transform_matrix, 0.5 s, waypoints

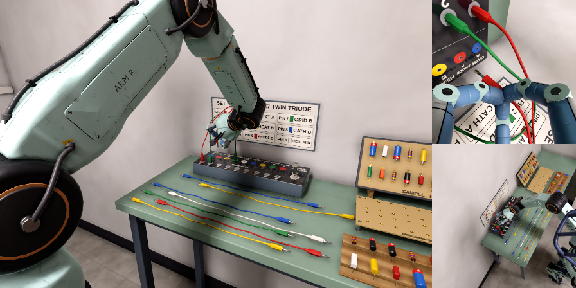R 605 224 147, 34 79 -51, 21 46 86, 0, tips 0 -9 131, 8 1 134, -7 2 134. Base. Camera -66 -344 428, 71 61 -34, 64 -76 -3
matrix: -0.915 0.213 0.342 0.605 0.403 0.461 0.791 0.224 0.011 0.861 -0.508 0.147; gripper: 0.000; thumb: 0.000 -0.009 0.131; index: 0.008 0.001 0.134; middle: -0.007 0.002 0.134
base: 0.000 0.000 0.000

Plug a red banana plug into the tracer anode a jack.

matrix: -0.915 0.209 0.344 0.610 0.402 0.455 0.794 0.226 0.010 0.866 -0.501 0.115; thumb: 0.000 -0.002 0.126; index: -0.009 -0.005 0.120; middle: 0.010 -0.005 0.121
